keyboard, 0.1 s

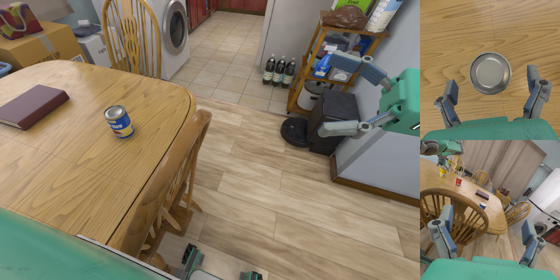R 175 160 232, -93 7 37, 34 -28 90, 116. L -989 436 22, -49 86 15, 29 0 96, 116. Base. Head 20 50. Camera 1302, 0 77 64, 100 0 0

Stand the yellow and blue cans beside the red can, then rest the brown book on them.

L> a3 f5
